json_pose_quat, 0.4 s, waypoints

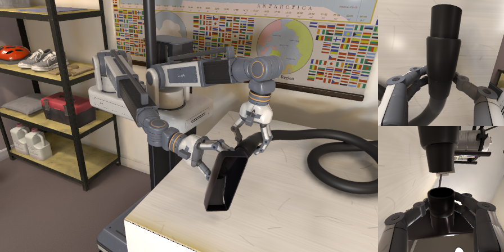R 385 637 128, 2 99 -10, -9 10 99, 37, tips 0 -26 144, 12 27 146, -12 27 146. L 228 626 117, 0 -8 -100, 9 -99 8, 38, tips 0 27 144, 12 -28 146, -12 -29 146. Camera 946 895 558, -74 -50 -45, -57 82 1
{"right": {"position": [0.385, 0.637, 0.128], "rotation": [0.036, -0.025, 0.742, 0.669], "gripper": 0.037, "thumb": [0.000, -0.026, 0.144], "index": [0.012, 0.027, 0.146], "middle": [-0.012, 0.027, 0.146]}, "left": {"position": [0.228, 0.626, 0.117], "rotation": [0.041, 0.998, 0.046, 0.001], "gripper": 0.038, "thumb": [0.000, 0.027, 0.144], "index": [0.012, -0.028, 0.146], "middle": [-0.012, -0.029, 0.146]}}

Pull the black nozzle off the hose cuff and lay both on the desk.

{"right": {"position": [0.378, 0.612, 0.115], "rotation": [0.058, -0.166, 0.793, 0.583], "gripper": 0.022, "thumb": [0.000, 0.010, 0.125], "index": [0.012, -0.005, 0.134], "middle": [-0.012, -0.004, 0.134]}, "left": {"position": [0.175, 0.676, 0.115], "rotation": [0.018, 0.983, -0.174, -0.050], "gripper": 0.024, "thumb": [0.000, -0.011, 0.125], "index": [0.012, 0.005, 0.134], "middle": [-0.012, 0.004, 0.133]}}
